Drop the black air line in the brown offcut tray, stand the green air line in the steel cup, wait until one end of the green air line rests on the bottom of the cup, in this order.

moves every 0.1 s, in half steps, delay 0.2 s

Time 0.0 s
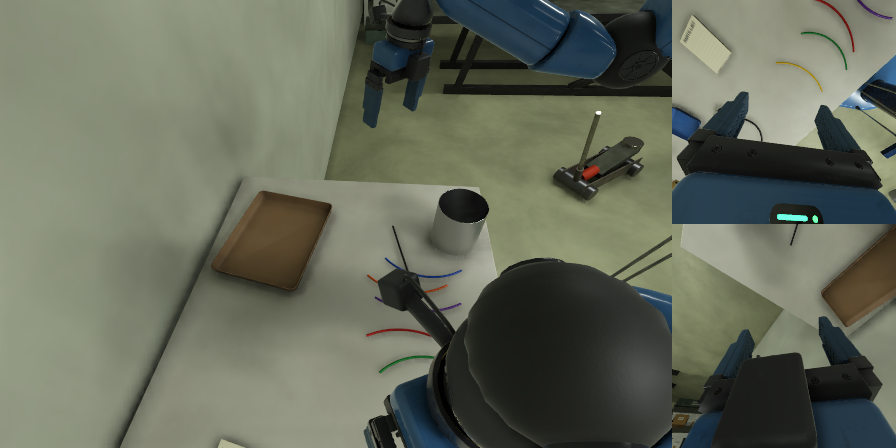C549 R520590392488599502422491438094e601558375 L517597265490599505594508532094e598565260

hold
R500502500 L500498500
R500510500e500512500 Le496510500
R502520501e500522500 Le493520500
R502526501e500528500 Le490524501
R500522500e500524500 Le491522499
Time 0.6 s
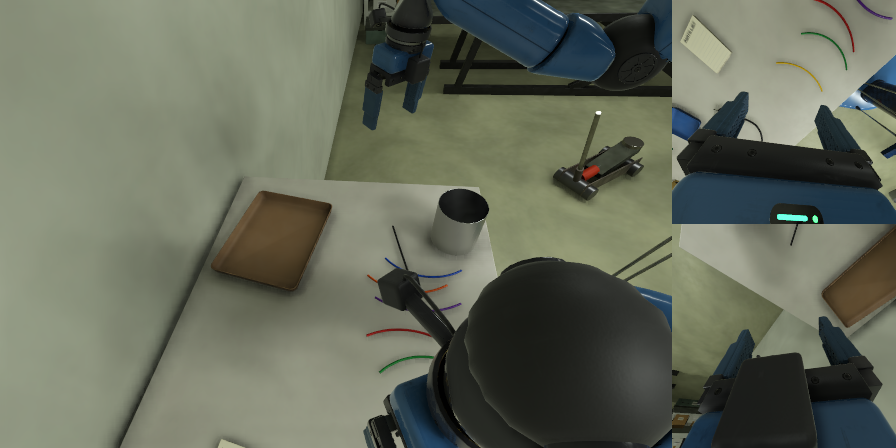C549 R520592392488599502422491438094e601559375 L517597265490599505594508532094e597566260

R500516500e500516500 L500500500
hold
hold
R502510482503506499460
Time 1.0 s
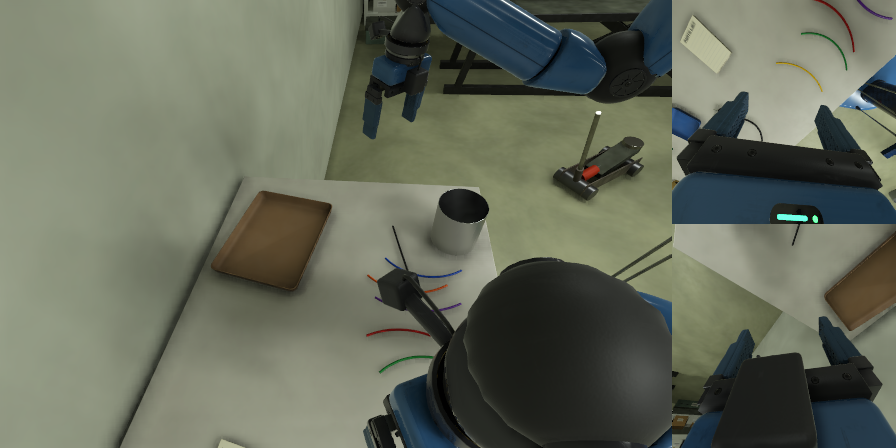C549 R520596393488599502422491438094e601564375 L517597265490599505594508532094e596570260

R505524463506512502460
R506538442511518502460
R506548428513524501500
R507556419515526502460
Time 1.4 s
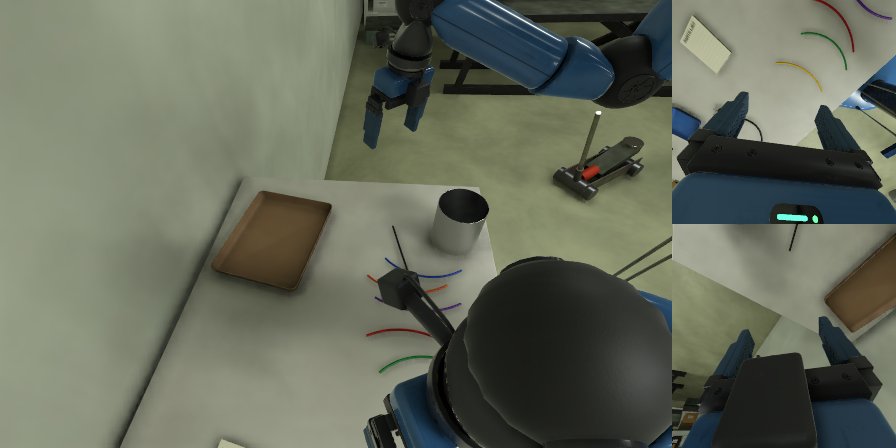C549 R521600387488599506418493443090e603565372 L517597265490599505594508532094e596570260

R508556417515526502460
R509556416513526501466
R508554417513526501500
R508556420515528502500
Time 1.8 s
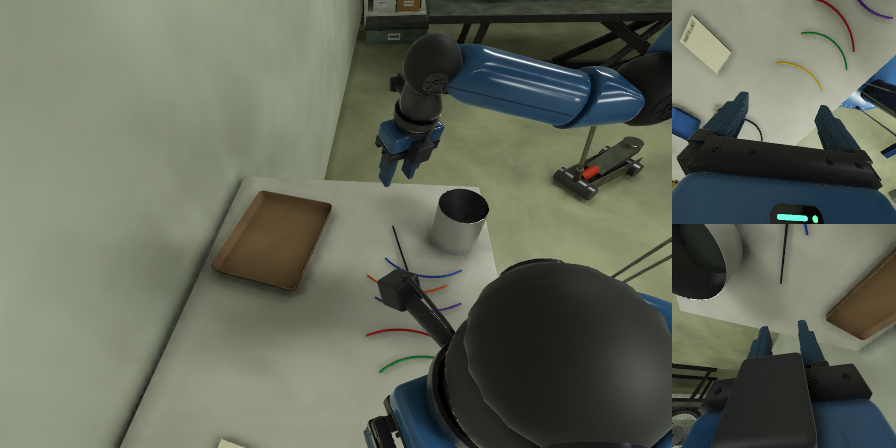C549 R522611372489598518409497458040e608568364 L517597265490599505594508532094e596570260

R507558426513526501500
R505564448511520502500
R503566473506514502500
R503552492504508500500
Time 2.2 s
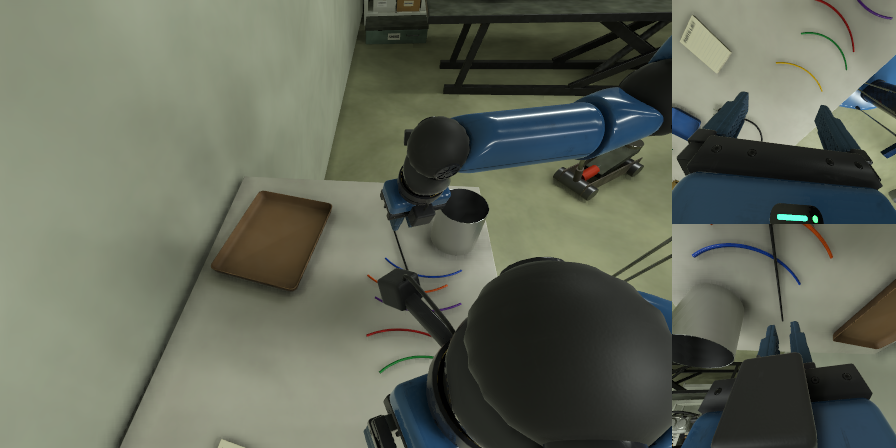C549 R524625353493595532402500479020e606567356 L517597265490599505594508532094e596570260

R502532501502504501500
R501514503
R502504501
hold
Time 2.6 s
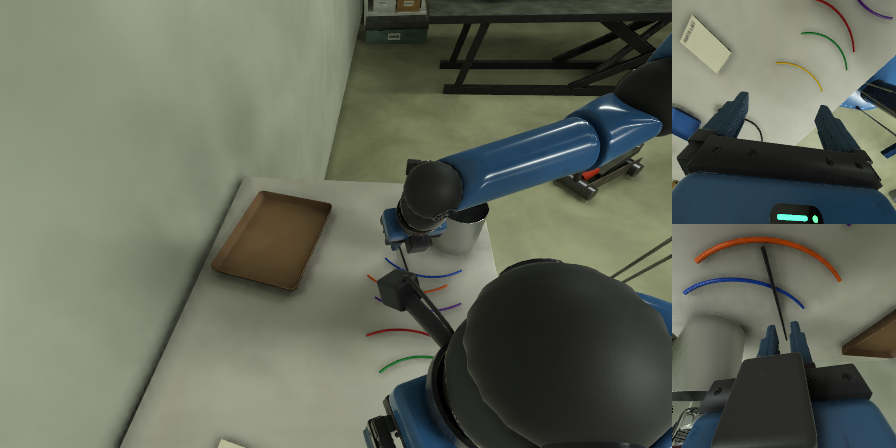C549 R524635351494593535401500485020e603565353 L517597265490599505594508532094e596570260

hold
R501496487492502497508
R504494472483502496500
R506494457476502497500
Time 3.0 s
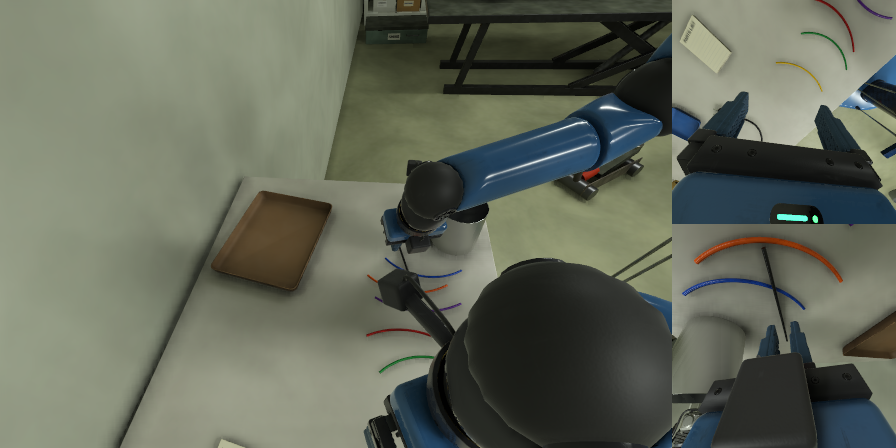C549 R525636350495594534401500485020e603565353 L517597265490599505594508532094e596570260

R510498447469502497500
R509504442466502495500
R508508446468502494500
R505508463479502496500
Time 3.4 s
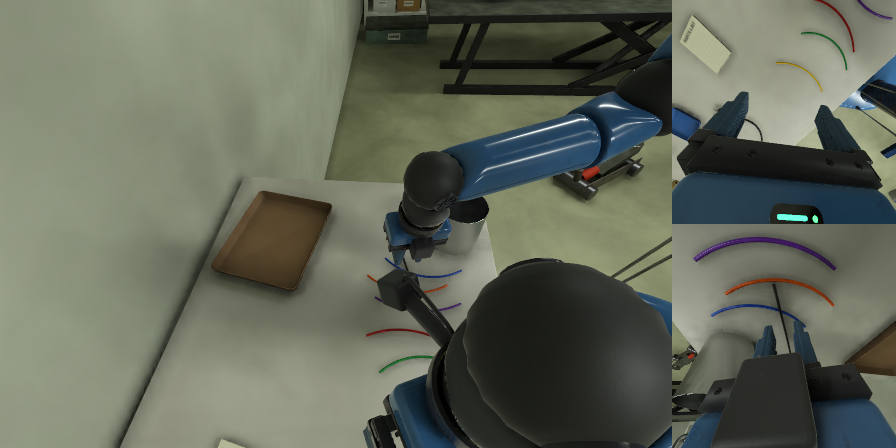C549 R526635340498599515401500486028e603565354 L517597265490599505594508532094e596570260

R502508478487502499500
R502504489
hold
hold
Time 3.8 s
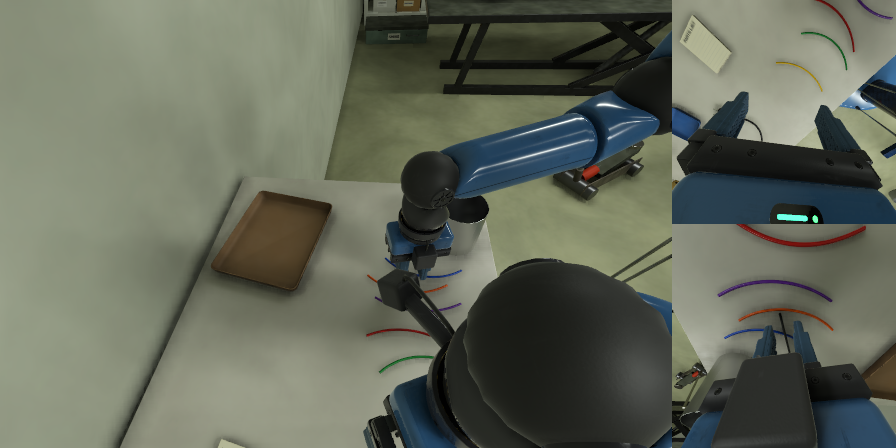C549 R527637333500600500401500488028e603565354 L517597265490599505594508532094e596570260

hold
R499500509504500500492
R497500519511498502500
R496500533521498504500
R495500544528500504500
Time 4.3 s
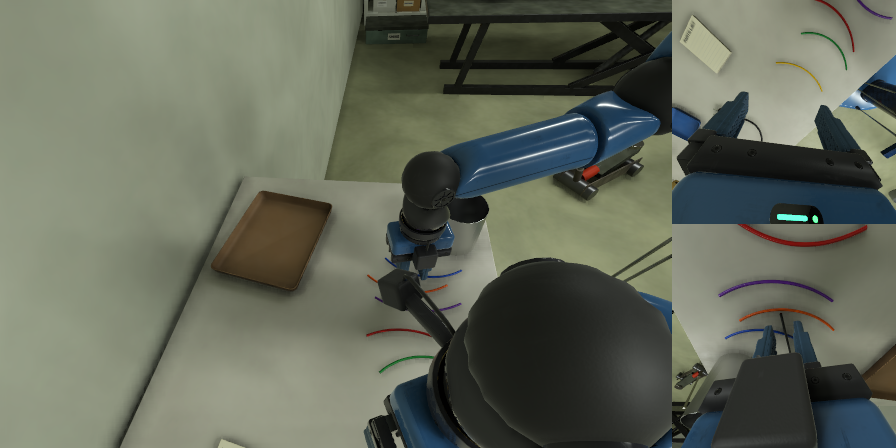C549 R527637333500600501401500488028e603565354 L517597265490599505594508532094e596570260

R496500550533500504500
R495498549533498504500
R495498542528498504500
R496498533524498503500
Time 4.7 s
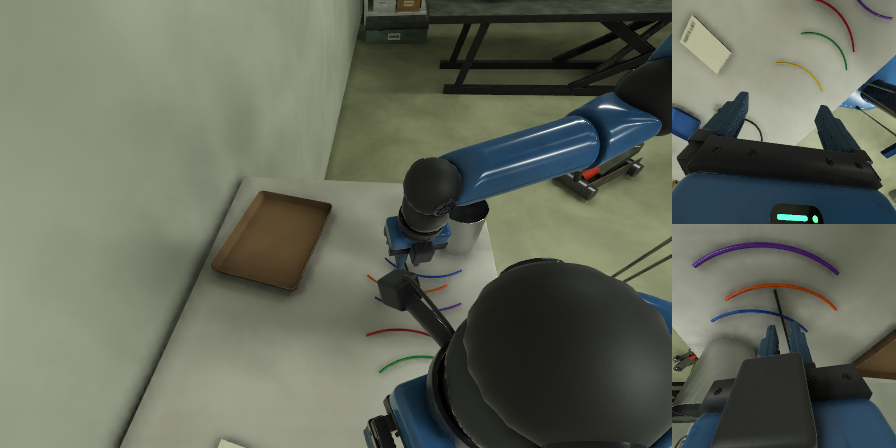C549 R526637343497598521401500487020e603565353 L517597265490599505594508532094e596570260

R498498522515498502500
R500498512506500502500
R501500506503500499500
hold
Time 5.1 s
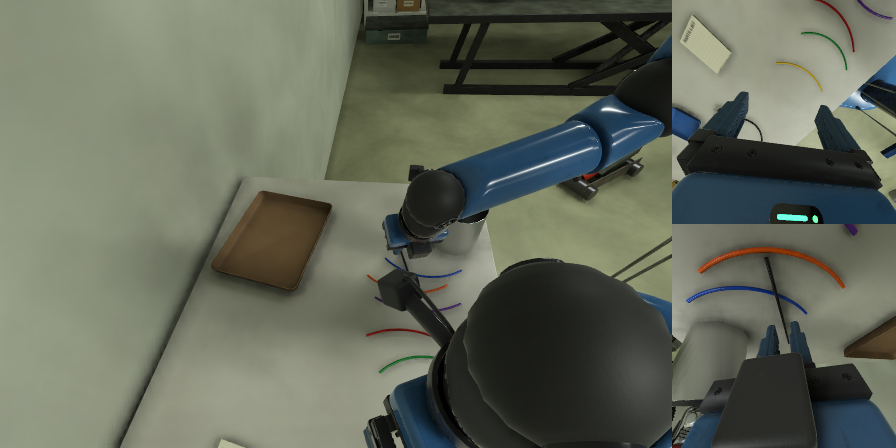C549 R525637350494593537401500485020e603564352 L517597265490599505594508532094e596570260

hold
hold
R500504500500502500500
R501508503502504501500
R501510503
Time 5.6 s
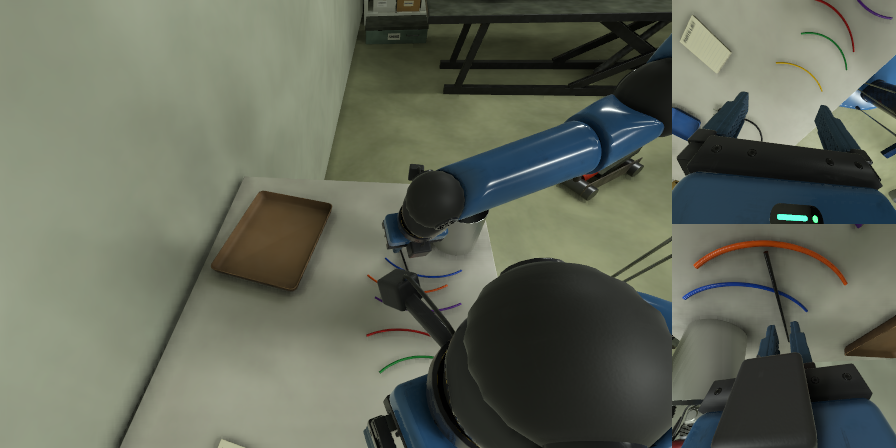C549 R525637351495592538401500485020e602564352 L517597265490599505594508532094e596570260

R501510503499502502500
R500510500499502502500
R500510500
R500510500
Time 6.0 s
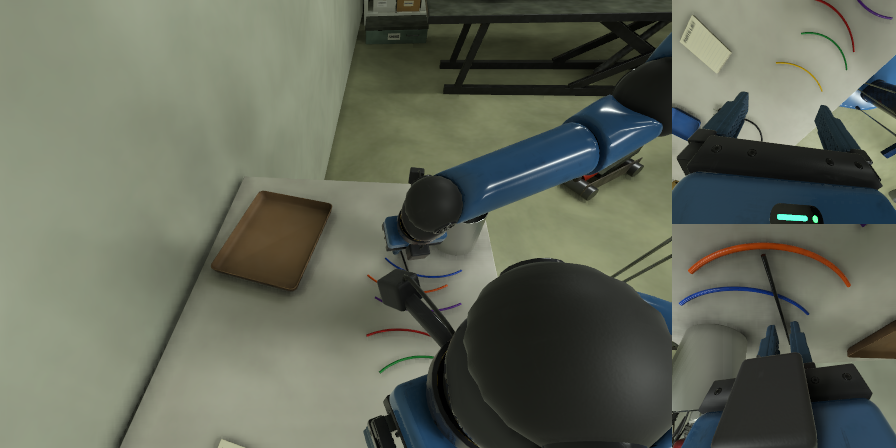C549 R525639351495592539401500488020e602564352 L517597265490599505594508532094e596570260

R500510500
R500510500
R500500500
hold
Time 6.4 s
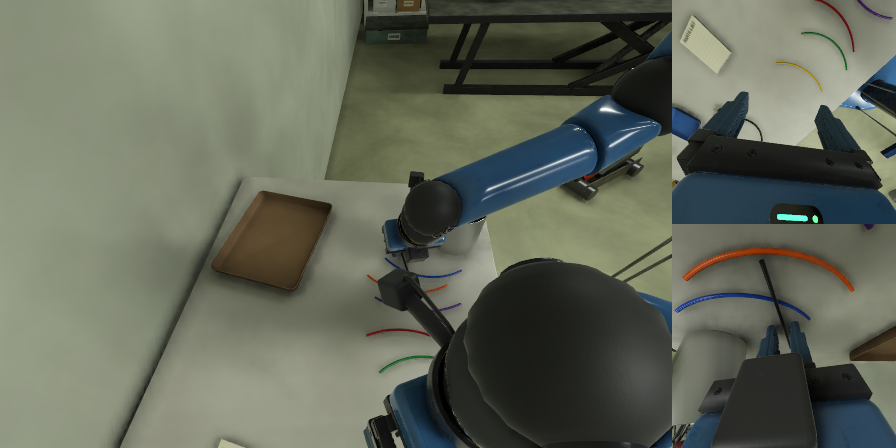C549 R525641351495592539401500488020e601564352 L517597265490599505594508532094e596570260

hold
hold
hold
hold
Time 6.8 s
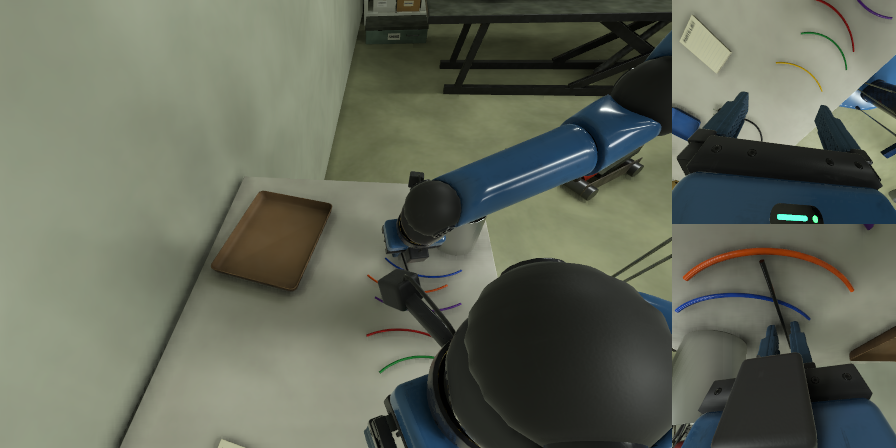C549 R525641351495592539401500488020e601564352 L517597265490599505594507532094e596570260

hold
hold
R500500500500500500480
hold
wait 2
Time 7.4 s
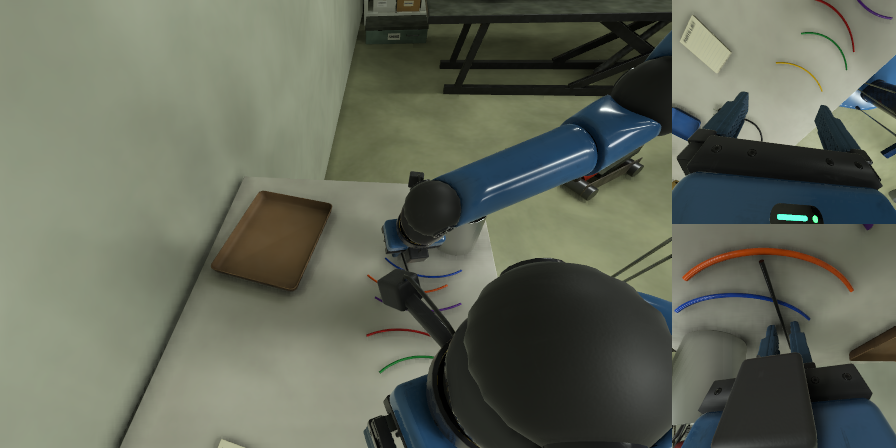C549 R525641351495592539401500488020e601564352 L517597265490599505594508532094e596570260

hold
hold
R500496500
R500482500
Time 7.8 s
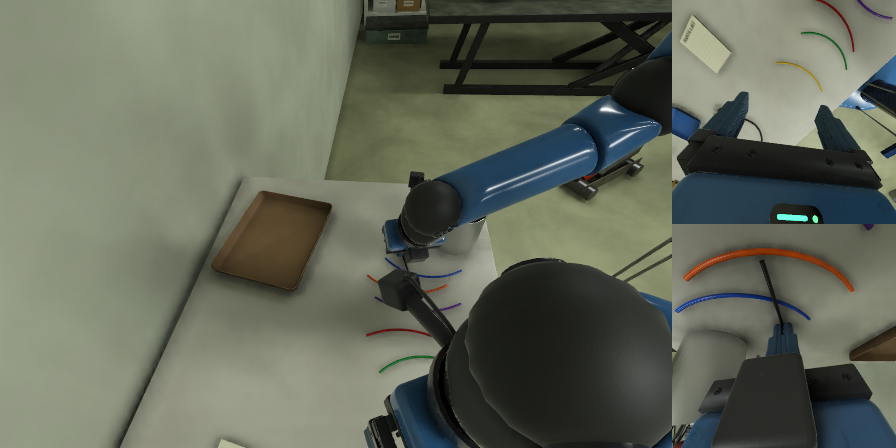C549 R525641351495592539401500488002e601564352 L517597265490599505594508532094e596570260

R499466502
R494454501
R491450504
R491460504
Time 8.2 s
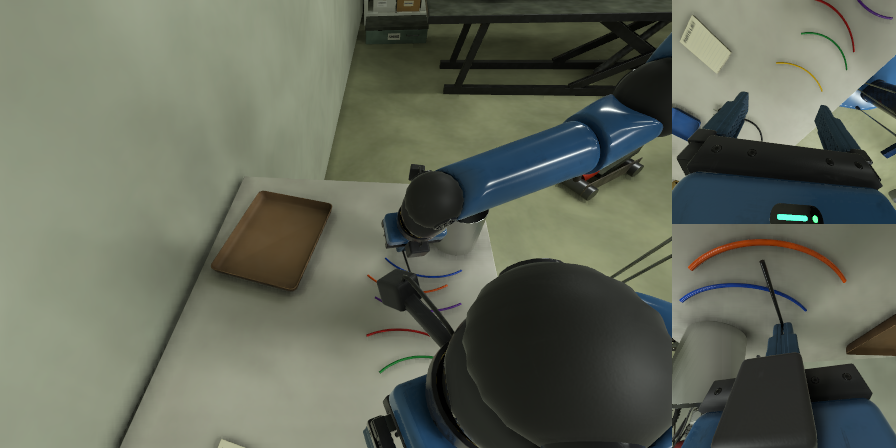C549 R525636351495592539401499488002e602564352 L517597265490599505594507532094e596570260

R492476502
R494490501
hold
hold
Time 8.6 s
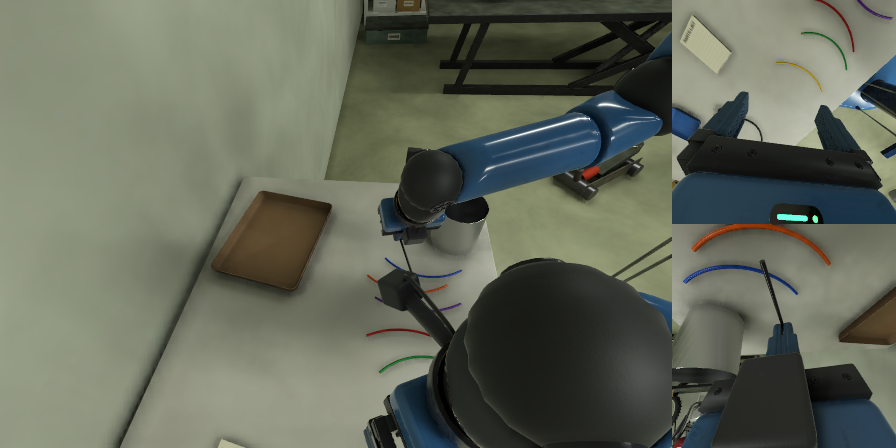C549 R523629352495592539401499488002e602564353 L517597265490599505594508532094e596570260

hold
R482492503500500504500
R460486507499498509500
R434478515497496512500
R415474517496494517500
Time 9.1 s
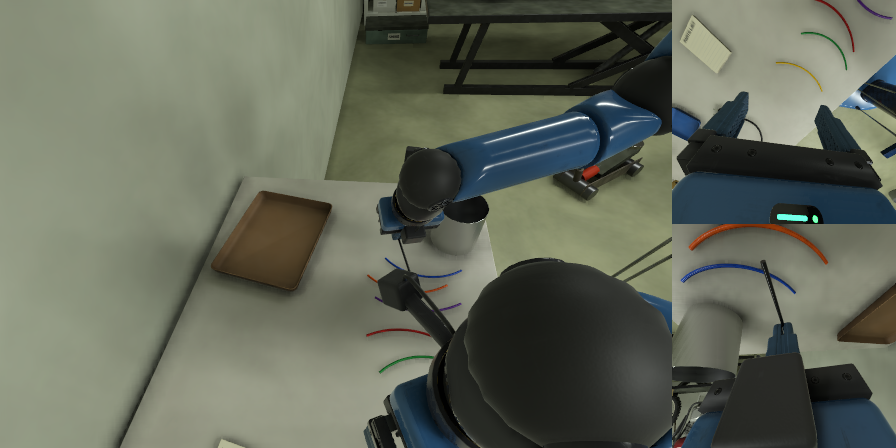C549 R521628352494592539401498488002e601564353 L517597265490599505594508532094e596570260

R404468520496494521500
R403468521496492521500
R402466520496492521500
R403466518495494523500
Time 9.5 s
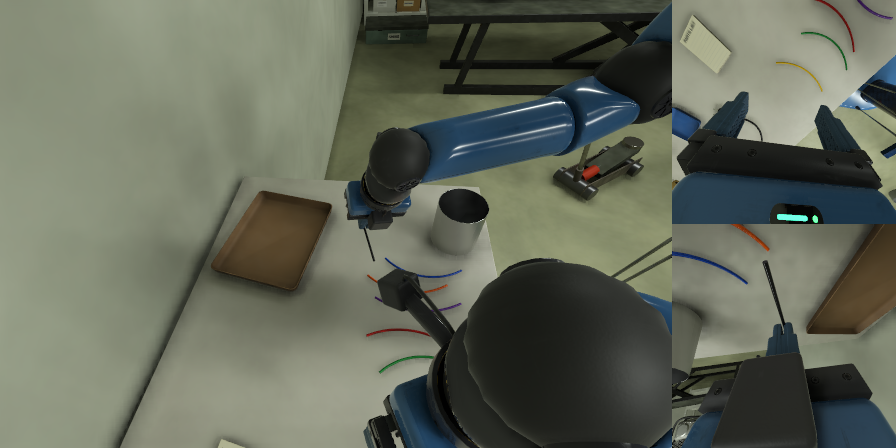C549 R504622356482591536402486485002e592558353 L517597265490599505594508532094e596570260

R403466518495494523500
R403466518496492521500
R410468518497492519500
R421472516498494518500
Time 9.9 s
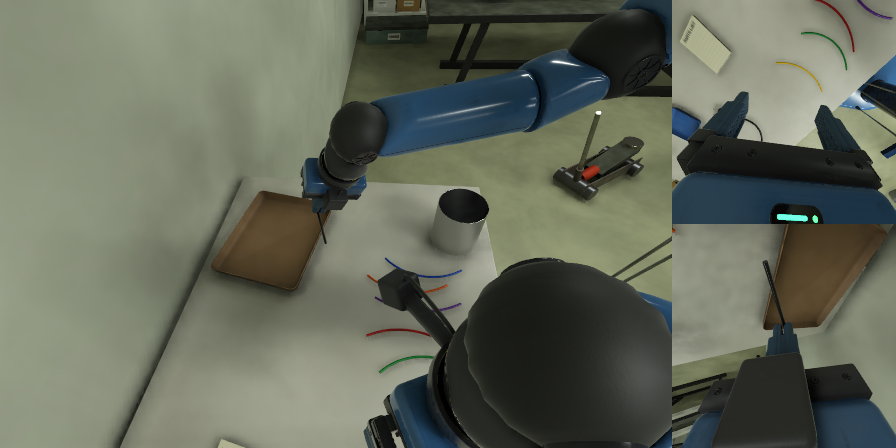C549 R485616360468589532406472481002e580549355 L517597265490599505594508532094e596570260

R446480510499496513500
R471488505497498508500
R489496502
R497496501499500502500
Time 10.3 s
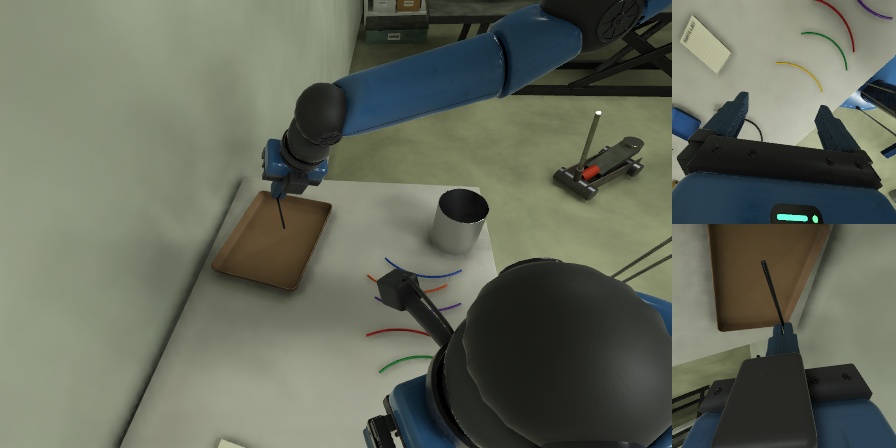C549 R465609364454584529412459477002e568536356 L516597265490599505594508532094e596570260

hold
hold
hold
R500502500 L500500500
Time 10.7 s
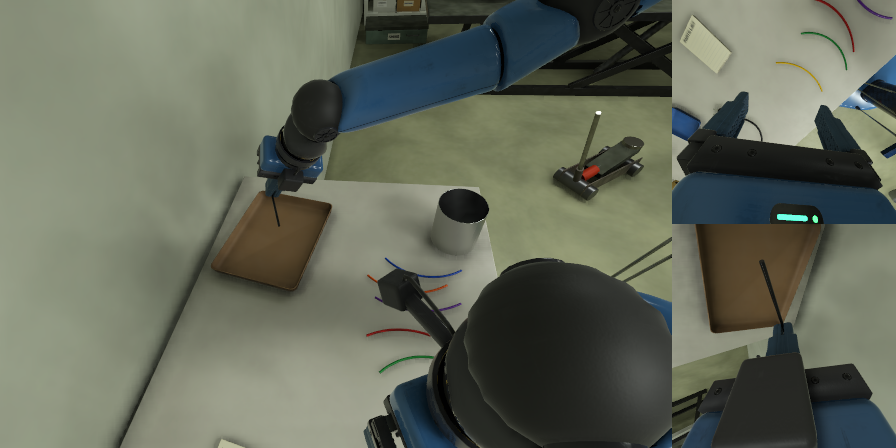C549 R464609364452583528413457477002e567534356 L517597265490599505594508532094e596570260

R500508500e498506499 L500508500e500508500
R501520498e500522500 L500520500e500522500
R501536498e500534500 L500534500e500536500
R500548500e494532498 L500546500e503542499
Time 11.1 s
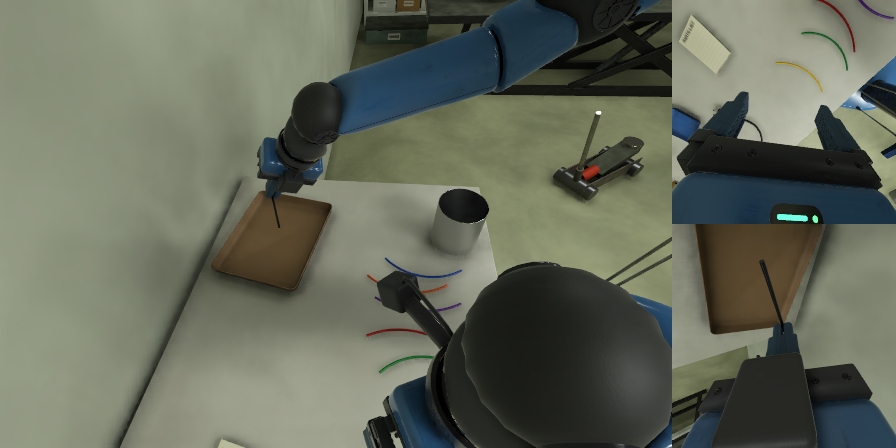C549 R464610364452583528413457477002e567534356 L517599265490599505594508532094e596571260

R499552502e487522499 L500552500e504544500
R497544501e493530500 L500546500e503542499
R500540500e498538499 L500542500e500542500
R503538499e501542498 L502538501e500540500
